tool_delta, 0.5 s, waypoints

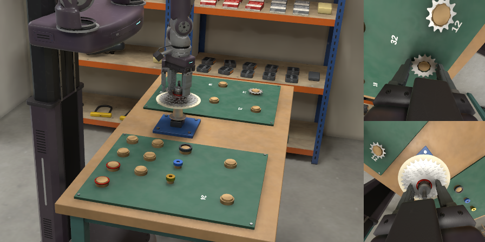R 17 658 1660, 0 100 0, 72 0 -69, 57. L -1 768 1952, 1 100 0, -100 1 0, 67. Base. Camera 793, 2 42 91, 100 -4 0

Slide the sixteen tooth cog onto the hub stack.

R488502449500500500500 L557496443500500494489 B500500500
